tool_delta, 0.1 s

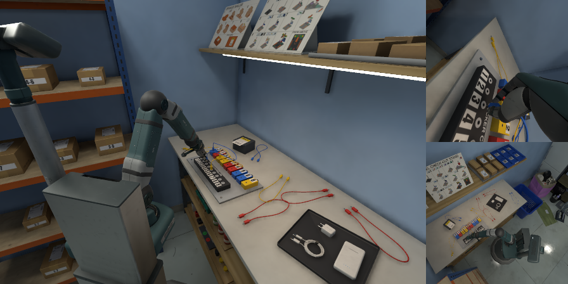R -62 666 1099, 42 90 4, -10 0 99, 1, tips 15 37 124, 16 60 125, 7 45 62. Base. Camera 742, -1 45 89, 100 3 0

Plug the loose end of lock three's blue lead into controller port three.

R499500500502505505499t501507498i501492498m500500500 B500500500
